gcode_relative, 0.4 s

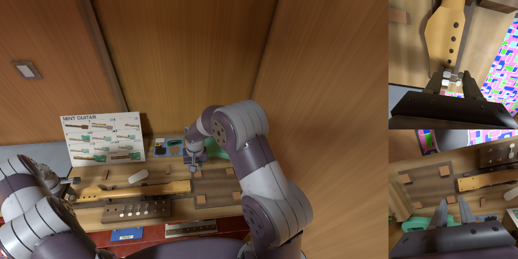R 434 -53 201, 1 0 -100, 0 100 0, 30. L 411 534 66, 0 0 -100, -100 -1 0, 46. Base. Camera 24 -6 841, 71 -8 -70, -10 -99 0

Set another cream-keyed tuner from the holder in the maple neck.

T2 G91 G1 X-0.2 Y-0.1 Z-1.9 A0.0 B0.0 C0.0 S56.8
